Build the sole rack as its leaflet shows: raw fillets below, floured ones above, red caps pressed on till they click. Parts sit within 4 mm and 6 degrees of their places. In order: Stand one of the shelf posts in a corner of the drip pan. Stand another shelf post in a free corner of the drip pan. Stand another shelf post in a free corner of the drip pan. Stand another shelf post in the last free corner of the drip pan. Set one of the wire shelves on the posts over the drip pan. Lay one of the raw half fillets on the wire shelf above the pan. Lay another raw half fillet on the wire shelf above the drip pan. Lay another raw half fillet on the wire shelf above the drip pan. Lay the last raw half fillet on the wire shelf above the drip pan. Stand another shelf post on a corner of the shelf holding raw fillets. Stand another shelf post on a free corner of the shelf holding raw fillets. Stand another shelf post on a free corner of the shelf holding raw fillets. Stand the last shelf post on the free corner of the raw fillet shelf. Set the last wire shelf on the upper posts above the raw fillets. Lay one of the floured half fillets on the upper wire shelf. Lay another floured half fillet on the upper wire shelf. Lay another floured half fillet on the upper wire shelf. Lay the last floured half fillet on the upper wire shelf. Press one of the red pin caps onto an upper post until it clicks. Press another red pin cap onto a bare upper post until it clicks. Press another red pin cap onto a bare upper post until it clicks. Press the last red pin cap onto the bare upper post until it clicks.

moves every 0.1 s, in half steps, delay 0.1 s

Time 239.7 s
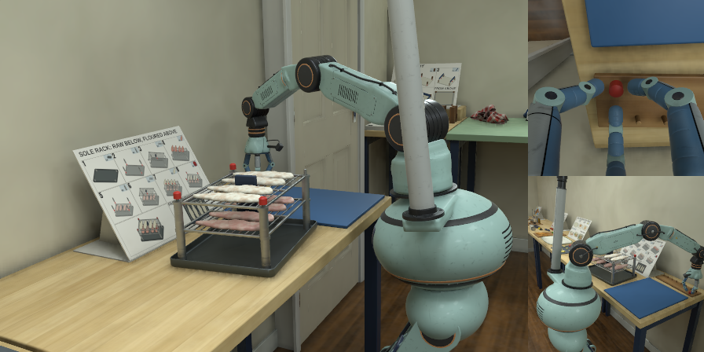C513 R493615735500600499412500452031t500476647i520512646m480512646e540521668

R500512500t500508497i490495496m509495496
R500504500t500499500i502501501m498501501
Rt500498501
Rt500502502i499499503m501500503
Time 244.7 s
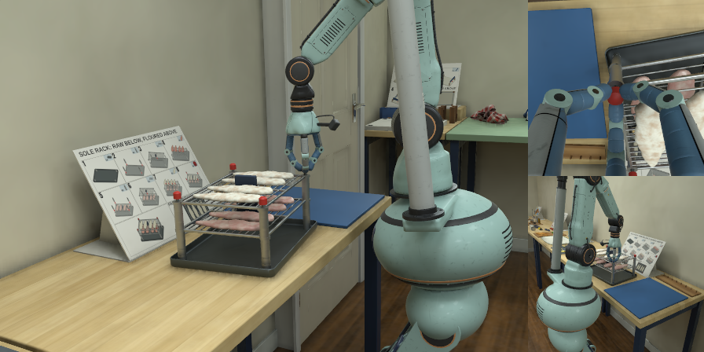C513 R524579612502600501412502452011t500486645i512506644m489507644e588458603

R502518499t500524485i470483476m529483477
R502514499
R500502500
R500490500
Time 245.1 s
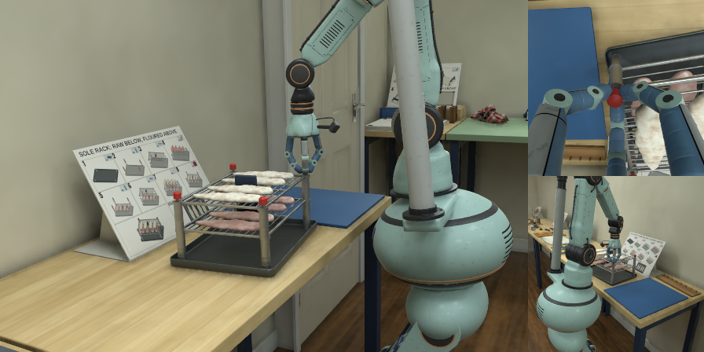C513 R524580612502600501412502452010t500486644i511506644m490508644e587458603

R500488500
hold
hold
hold
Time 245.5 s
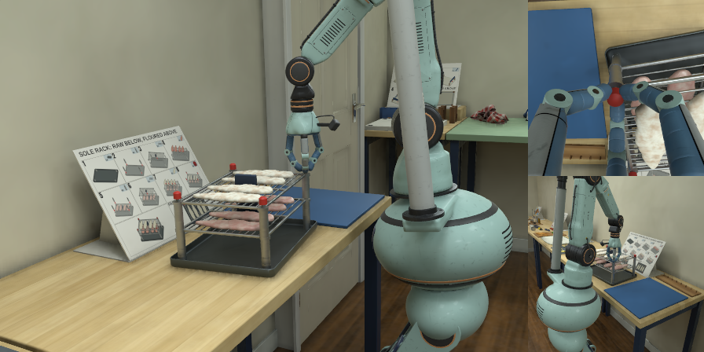C513 R524578612502600501412502452010t500486644i511506644m490508644e588458603

R500502500
R500508500t500519489i477486483m523486483
Rt500507497i491495495m508495495
Rt500499500i501500500m499500500
Rt500497500i502502500m498502500
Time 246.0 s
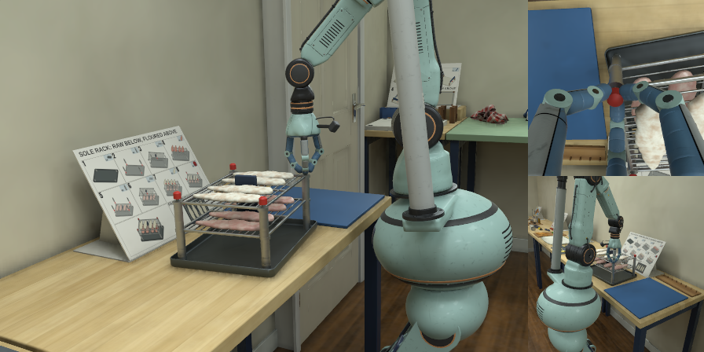C513 R524579612502600501412502452011t500486645i511506644m490508644e587458603

Rt500495500i504502500m496502500
Rt500483500i515509501m485508501
Rt500483501i516510502m484508502
Rt500489501i512507502
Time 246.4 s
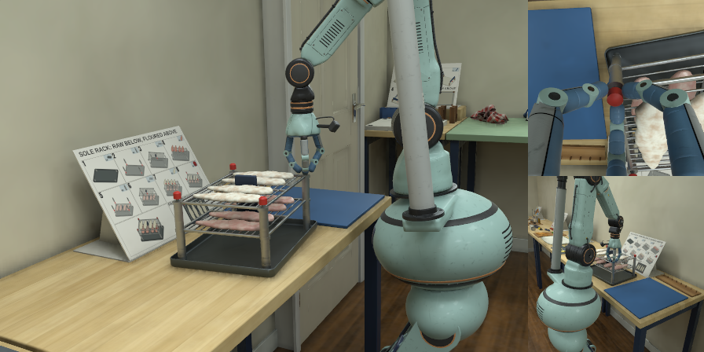C513 R524579612502600501412502452024t500478645i516509645m484511645e587458603

Rm494502501
hold
Rm499500500
hold
R500498500
R500482500
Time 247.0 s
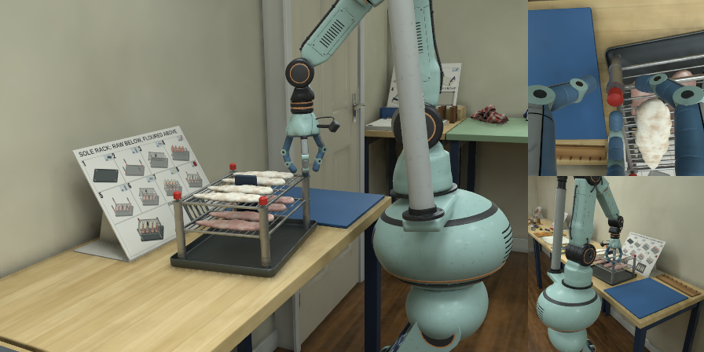C513 R524579612502600501412502452049t500467646i528516647m471516646e587458603

R500460500
R502434499
R502414499498500501500
R500406500
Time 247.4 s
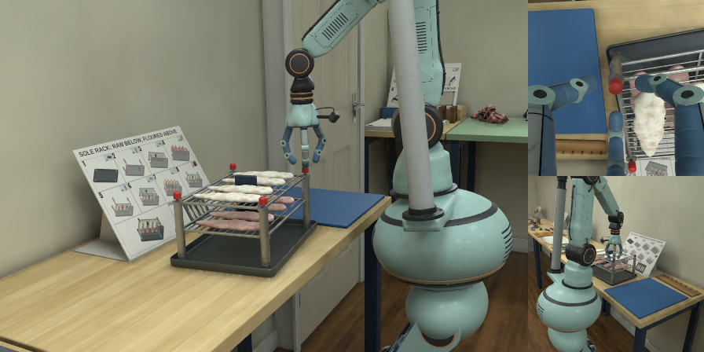C513 R524571612501600501412502452049t500467646i528516647m471516646e594457602

R500410500498500501500
R498430501
R500454500
R500478500
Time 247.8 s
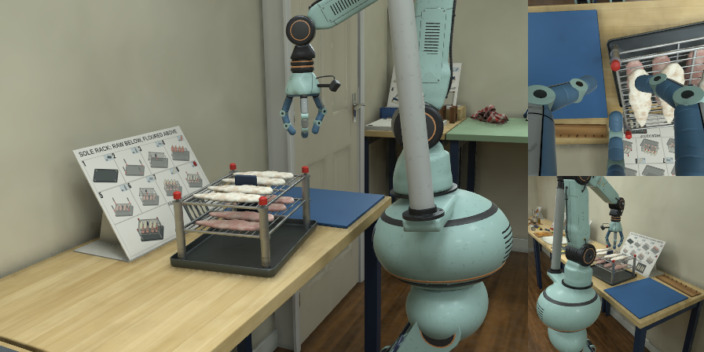C513 R524552612500600500412500452049t500467646i528516647m471516646e605458600

hold
hold
hold
R500500500498500501500
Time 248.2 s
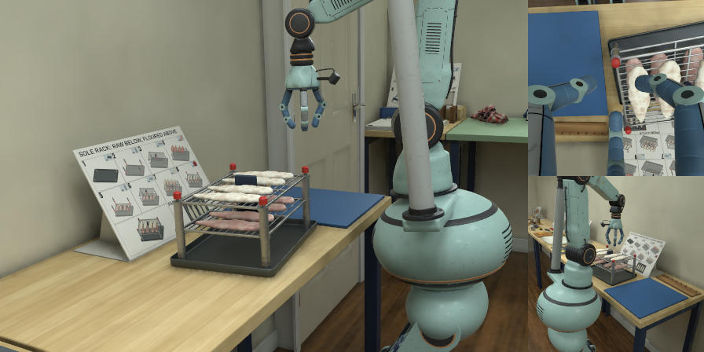C513 R524549612500600500412500452049t500467646i528516647m471516646e606458600

hold
hold
R500500500
hold
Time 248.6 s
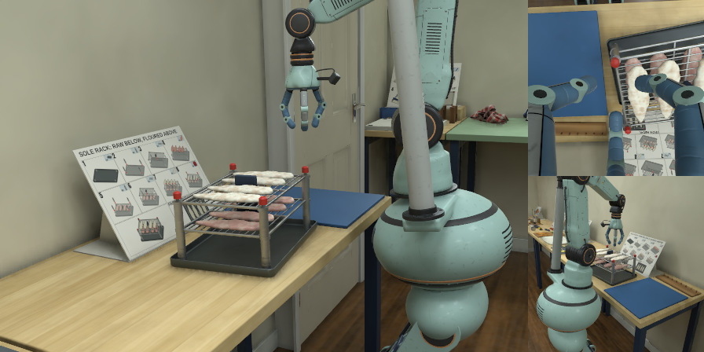C513 R524549612500600499412500452049t500467646i528516647m471516646e606458600

hold
hold
hold
hold
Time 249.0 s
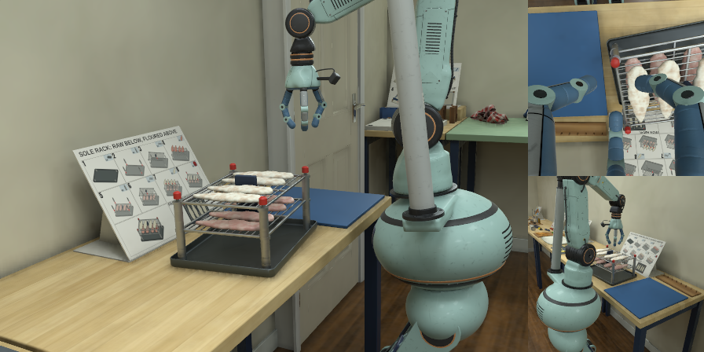C513 R524549612500600499412500452049t500467646i528516647m471516646e606458600

hold
hold
hold
hold
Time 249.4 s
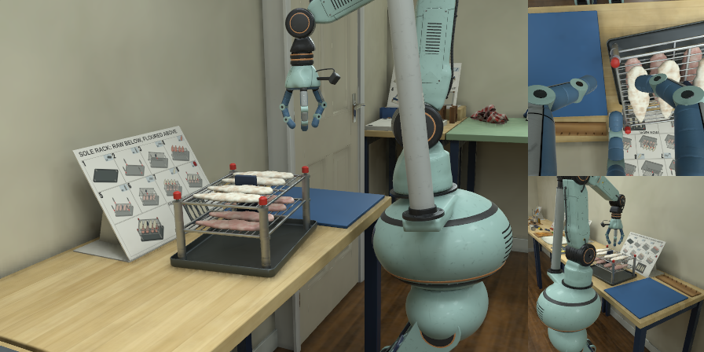C513 R524549612500600499412500452049t500467646i528516647m471516646e606458600

done
